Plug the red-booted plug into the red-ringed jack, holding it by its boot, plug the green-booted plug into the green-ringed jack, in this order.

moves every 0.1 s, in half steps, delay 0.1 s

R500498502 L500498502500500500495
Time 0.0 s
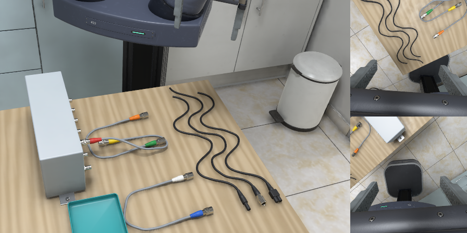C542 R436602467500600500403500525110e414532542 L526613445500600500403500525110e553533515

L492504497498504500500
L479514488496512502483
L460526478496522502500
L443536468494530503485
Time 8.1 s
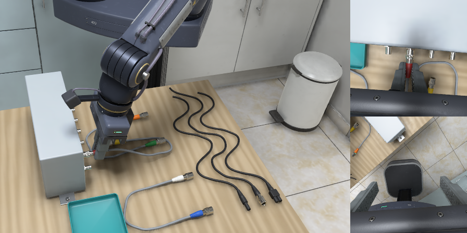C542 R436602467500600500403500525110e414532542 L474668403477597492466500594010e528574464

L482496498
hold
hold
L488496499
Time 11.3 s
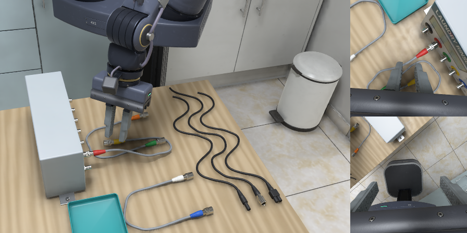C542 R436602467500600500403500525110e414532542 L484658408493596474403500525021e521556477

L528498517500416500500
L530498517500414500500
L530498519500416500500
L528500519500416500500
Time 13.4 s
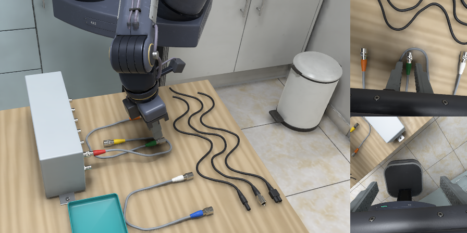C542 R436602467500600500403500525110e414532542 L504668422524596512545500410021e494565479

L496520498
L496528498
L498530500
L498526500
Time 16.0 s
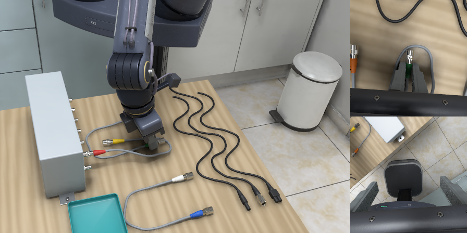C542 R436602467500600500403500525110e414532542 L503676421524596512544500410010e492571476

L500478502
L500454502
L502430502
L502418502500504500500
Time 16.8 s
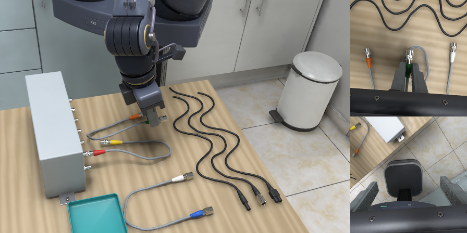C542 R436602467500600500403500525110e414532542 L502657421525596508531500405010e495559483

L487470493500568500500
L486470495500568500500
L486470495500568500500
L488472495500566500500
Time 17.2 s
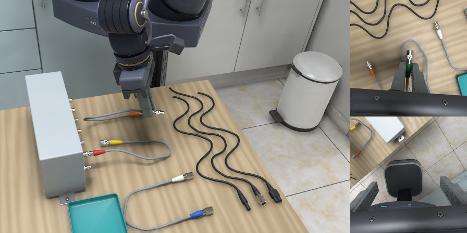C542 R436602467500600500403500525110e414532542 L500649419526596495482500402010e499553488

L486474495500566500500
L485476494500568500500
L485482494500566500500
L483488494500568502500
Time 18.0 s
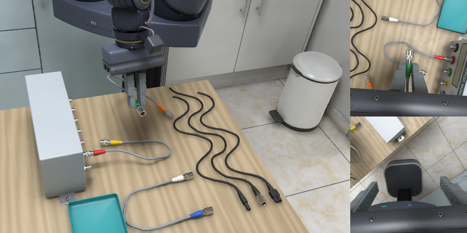C542 R436602467500600500403500525110e414532542 L492643416508596475405500468010e515544491

L480516498500568500500
L480522498500568500500
L480526498500568500500
L480528498500568500500
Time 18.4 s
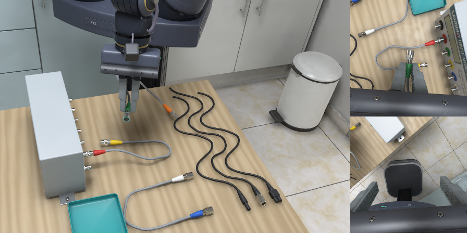C542 R436602467500600500403500525110e414532542 L488646415497597474401500511010e520545488

L480530500500568500500
L480530500500570500500
L480530500500570500500
L482528500500568502500
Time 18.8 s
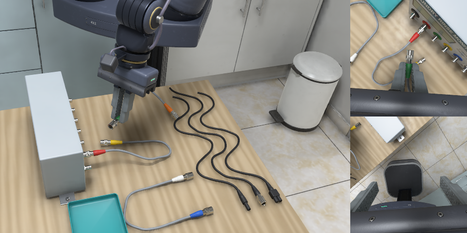C542 R436602467500600500403500525110e414532542 L484653415485597479418500558010e528551481

L482530502500568500500
L480532500500564500500
L476542497500548500500
L474548495500526500500
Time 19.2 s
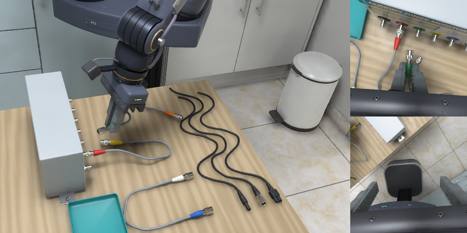C542 R436602467500600500403500525110e414532542 L479661414476597490459500591010e533562471

L474534495500512500500
L480512496
L488500499
hold
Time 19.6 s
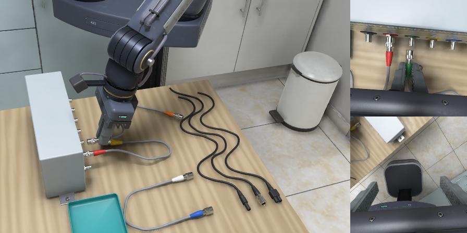C542 R436602467500600500403500525110e414532542 L474667413476597492467500594010e531567468

hold
hold
hold
hold
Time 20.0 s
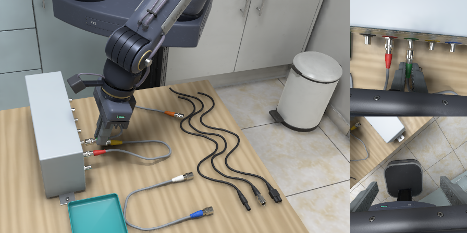C542 R436602467500600500403500525110e414532542 L474667413476597492467500594010e530567468

hold
hold
hold
hold
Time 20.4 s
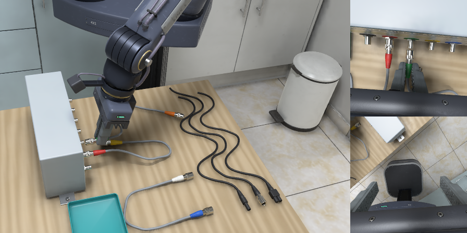C542 R436602467500600500403500525110e414532542 L474667413476597492467500594010e530567468

L496498500
L494498499
L492498499
L494498499
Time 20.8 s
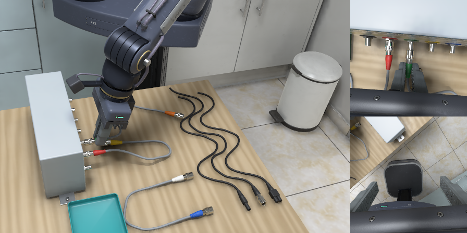C542 R436602467500600500403500525110e414532542 L473667412476597492467500594010e530567468

L494498499
L496498500
L496498500
hold
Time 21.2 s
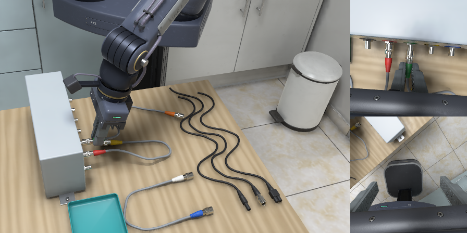C542 R436602467500600500403500525110e414532542 L472667412476597492467500594010e529567467

hold
hold
hold
L492498499
L484498496
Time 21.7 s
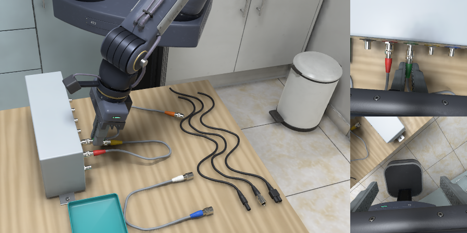C542 R436602467500600500403500525110e414532542 L472667412476597492467500594010e529567467

L478496496
L473496493
hold
hold
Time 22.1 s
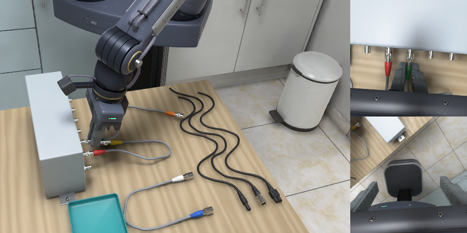C542 R436602467500600500403500525110e414532542 L471667412478597493467499594010e527568467

hold
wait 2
L478494496
L476494495
hold
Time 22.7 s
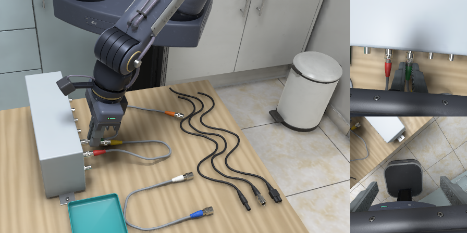C542 R436602467500600500403500525110e414532542 L470667411478597493467499594010e526569467

hold
L486496499
L492496499
L496498500
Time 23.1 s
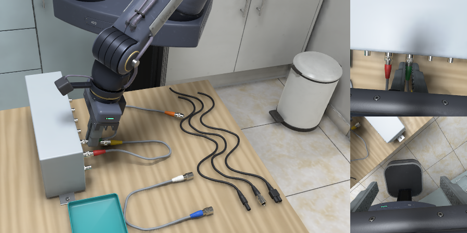C542 R436602467500600500403500525110e414532542 L470667411477597493467500594010e526569467

L500498500
L500498500
hold
R500498502
hold
L500498500498500500512
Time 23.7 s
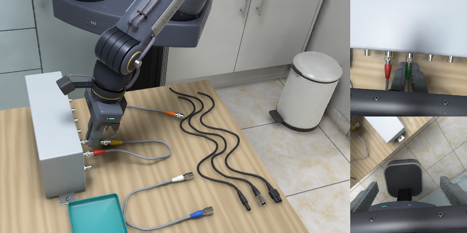C542 R436602467500600500403500525110e414532542 L470667411476597492467500594010e527568467

hold
hold
hold
L502496504
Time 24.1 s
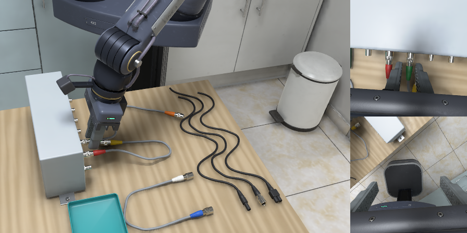C542 R436602467500600500403500525110e414532542 L470667411476597491467500594022e527568467

L506482505
L510466505
L513446507
L517432510
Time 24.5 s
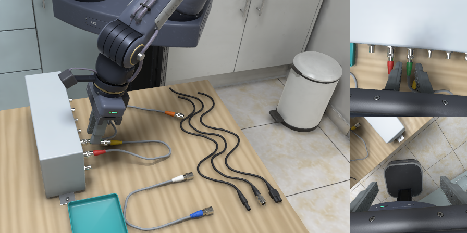C542 R436602467500600500403500525110e414532542 L471662411476597491467500594022e528566468

L521420510
L523420510
L521436508
L515452506
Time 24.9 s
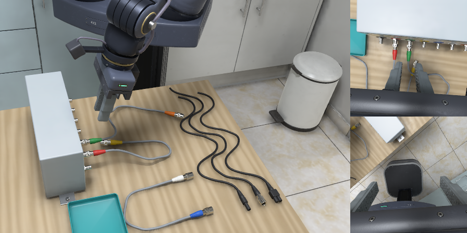C542 R436602467500600500403500525110e414532542 L476646413476597491467501594022e533558474

L508474505
hold
hold
hold
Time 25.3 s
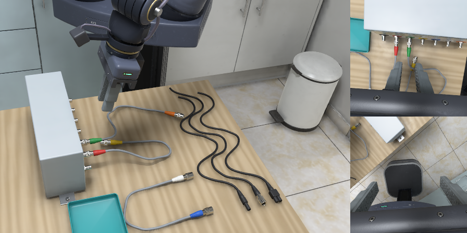C542 R436602467500600500403500525110e414532542 L477642414476597491467500594022e535555477

hold
hold
hold
hold
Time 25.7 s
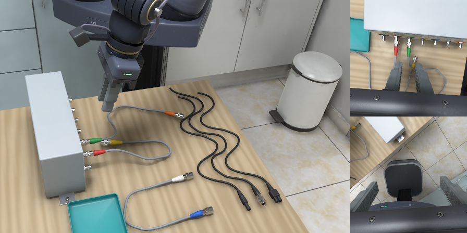C542 R436602467500600500403500525110e414532542 L477642414476597491467500594022e535555477

hold
hold
hold
hold
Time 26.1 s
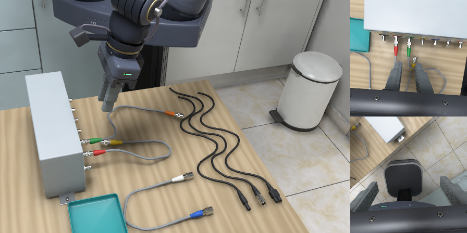C542 R436602467500600500403500525110e414532542 L477642414476597491467500594022e535555477

done
